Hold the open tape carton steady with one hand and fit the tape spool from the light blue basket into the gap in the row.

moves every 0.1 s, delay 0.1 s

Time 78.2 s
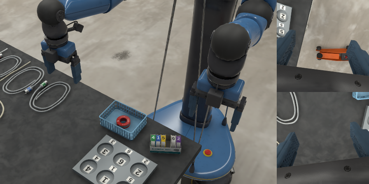C543 R438675456500600500589500454094e484628520 L544654390500600500589500454094e579621457

hold
R501500500 L500500501500499500500
R502500500 L500500501500498501500
R505499500 L499500504500494502500
R510499500499501501500 L498500507500488503500
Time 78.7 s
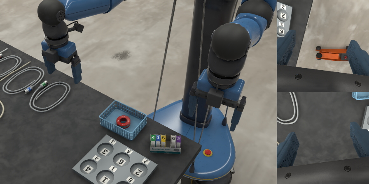C543 R439675456500600500589500454094e484629521 L544654390498600500591501458094e580622458

R515499499 L497501509501485504500
R518498499499501501500 L497501511501483504500
R520497499 L496502513502482505500
R520497498498501500500 L496502514502482505500
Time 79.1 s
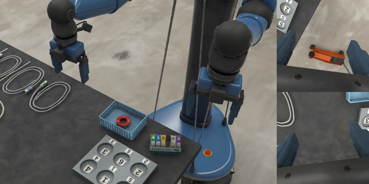C543 R447675456498600499588501453094e489631523 L542655395492600500598508483094e581624461

R519497498 L496502513502482505500
R520498498499501501500 L495502513503482505500
R520498498499501501500 L496503513504482504500
R521498498499501501500 L496502513503482505500
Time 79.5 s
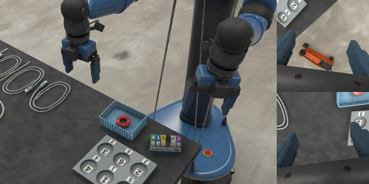C543 R455674455497600496587501451094e493633526 L540656401485599501598515511094e584627466

R520497498 L496502513503482505500
R520497499499501500500 L497502513504482505500
R520498499498501500500 L496502513505483505500
R520498498498501501500 L496502513505483504500
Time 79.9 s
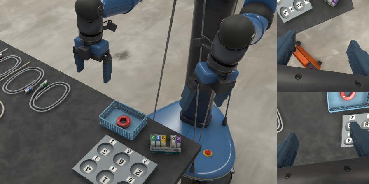C543 R464672454496600494586500450094e497634528 L539657406477597501590521539094e586630471

R520498498 L496502513505482504500
R520497498499501500474 L496502514505482504482
R520497498499501500500 L496502513505483505500
R520498499499501501500 L496502513506483505500
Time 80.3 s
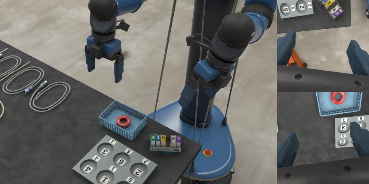C543 R473671453495600493586501448094e500635530 L537658412470595501574522563094e589633477

R520498499498501501500 L496502513507483505500
R520497498 L496502513507483504500
R519497498499501500500 L496502513507483504500
R518498498499501500500 L496502513507484505500
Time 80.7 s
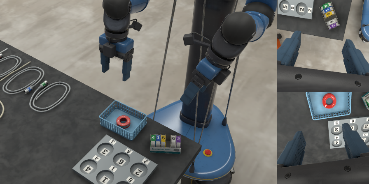C543 R482670452494599491585501447068e503636532 L535659418463593502553519583076e591635482

R516498499499501501500 L497502510507484505500
R511498499499501501500 L497502507507483504500
R507498499498501500500 L498502505508483504500
R503497499498501500500 L498501502509484504500
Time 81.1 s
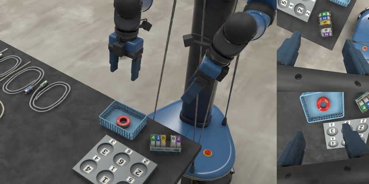C543 R487670452492599489584500446068e505636533 L533660422456590502529511595076e594636486

L499501500508485504500
R500499500499501501500 L499501500508486504500
R500499500 L500500500506490503500
L500500500503494502500
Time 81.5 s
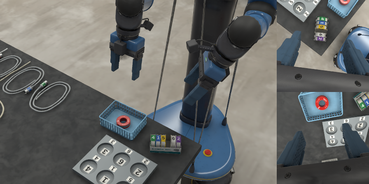C543 R488669452491599487583500445068e505636534 L533660422451587503508501600076e595637487

hold
hold
L500499500500500500500
R499502500 L500501500
R500506500e500506500 L500506500e500506500
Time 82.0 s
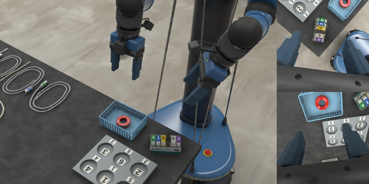C543 R488669452491599487583500445068e505636534 L533661422450587503506500600076e595637487

R500512500e500514500 L500512501e500513499
R500518500e500519500 L500518501e500519499
R500522500e500521501 L500522500e500520500
R500525500e500521502 L500525500e500521501
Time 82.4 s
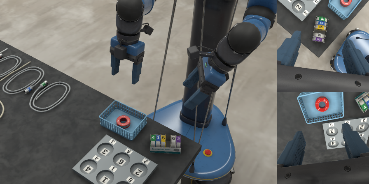C543 R487676452491599487583500445068e505644534 L533667422450587503506500600076e596644488

R500524500e500521502 L500524500e500520501
R500521500e500520501 L500521500e500520500
R500519501e500520500 L500519500e500520499
R500519500e500520500 L500519500e500520499
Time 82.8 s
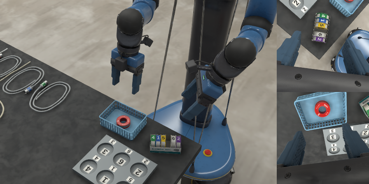C543 R487686452491599487583500445068e505653534 L533678422450587503506500600076e596653488

R500520500e500520500 L500520500e500520500
R500518500e500520500 L500519500e500520499
R501520500e500520501 L500520500e500520500
R500520500e500520501 L500519500e500520500
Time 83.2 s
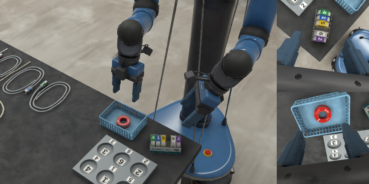C543 R487695452491599487583500445068e505662534 L533687422450587503506500600076e596662488

R500518501e500520500 L501518500e500520499
R500519501e500520500 L500519500e500520499
R500520500e500520500 L500520500e500520500
R500519500e500520500 L500519500e500520500
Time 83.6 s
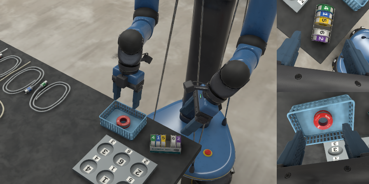C543 R487704452491599487583500445068e505671535 L533696422450587503506500600076e596671488

R500516500e500520499 L500516500e499520499
R500511500e500518498 L500511501e499517498
R500505500 L500505501
hold
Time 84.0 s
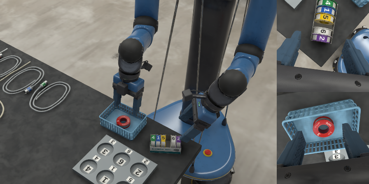C543 R487710452491599487583500445068e505678534 L533702422450587503506500600076e595678487

hold
hold
hold
R500501499498500501500 L499502500500500498500
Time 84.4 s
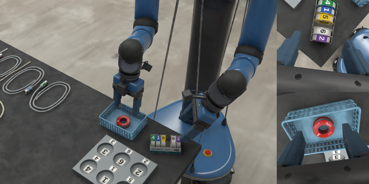C543 R487710452491599487583500445068e505677534 L533702422450587503506500600076e595678487

R499503498495500503500 L498505500500500496500
R498508498492500505500 L496512501500500493500
R496512497489500507500 L495520501499500490500
R496516497487499509500 L497527501499500489500
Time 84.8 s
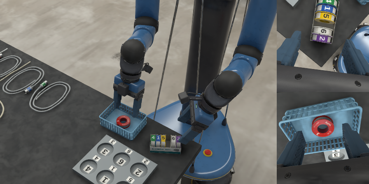C543 R487713451486597478583500445068e506679541 L532706422457590503506500600076e593677486

R498519497487499509500 L499531501499500489500
R499517498489499507500 L501528500499500490500
R499514499492500505500 L502522500499500493500
R499509499495500503500 L501514500500500496500
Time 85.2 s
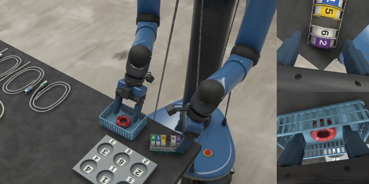C543 R486720450475589462584500446068e508680551 L531718422472596502506500600076e591677486

R500504500 L500507500
R500502500 L500502500
hold
hold
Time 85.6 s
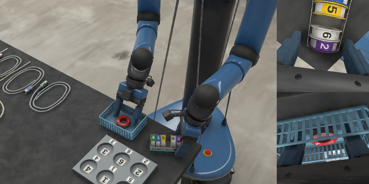C543 R486722449474587459584500446068e508680552 L531721422474597502506500600076e591677486

R500499500500500500473 L500499500500500500470
hold
L500500500
hold
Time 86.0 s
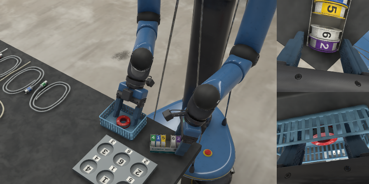C543 R485722449474587459584500446053e508680552 L531721422474597502506500600053e591677486

hold
hold
L500500500500500500493
hold
R500500500500500500490
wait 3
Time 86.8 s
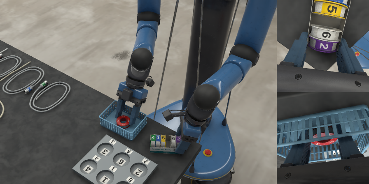C543 R485722449474587459584500446049e508680552 L531721422474597502506499600052e591677486

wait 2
R500498500
R500495500
R501488500500501497500
R501481500500503493500
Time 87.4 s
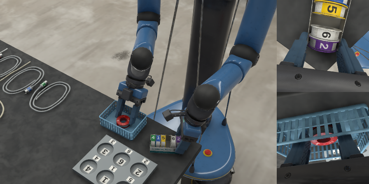C543 R486720449474588459584499445049e508680552 L531721422474597502506499600052e591677486

R502475500500505489500
R504471500500506485500
R504470499500507483500
R505473498501507482500
